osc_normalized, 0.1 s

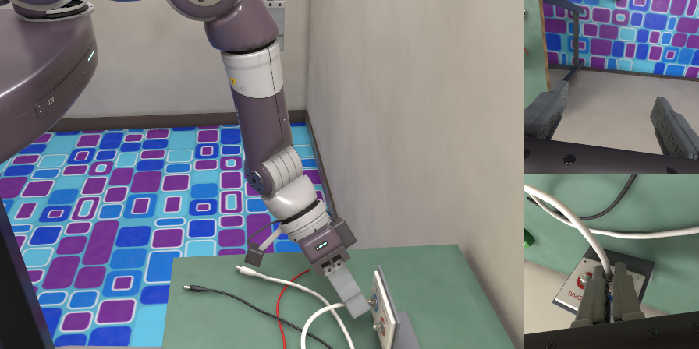R 562 -209 860, 52 -41 -75, -6 86 -51, 11. L 447 172 1119, 0 0 -100, 0 100 0, 94. Base. Camera 450 -711 1410, -3 83 -55, 100 2 -1

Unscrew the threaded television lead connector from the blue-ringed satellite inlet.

[-0.001, 0.000, -0.001, -0.147, -0.014, -0.003, 0.84, 0.000, 0.000, 0.000, 0.000, 0.000, 0.000, -1.00, 0.000, 0.000, 0.000]
